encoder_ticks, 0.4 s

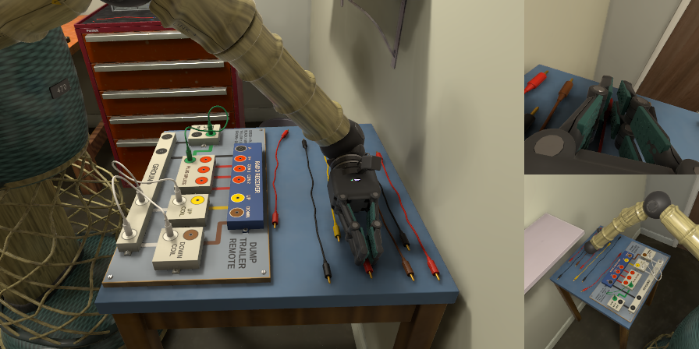R joints 113 2 26 81 82 89 143, 898 -230 29, 27 -90 -34, -96 -28 0, 10. Torso joints 514. Camera 850 -690 493, -21 79 -58, 97 23 -3
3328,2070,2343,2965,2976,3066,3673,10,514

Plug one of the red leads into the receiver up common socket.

3404,2140,2381,3080,2968,2989,3652,0,515
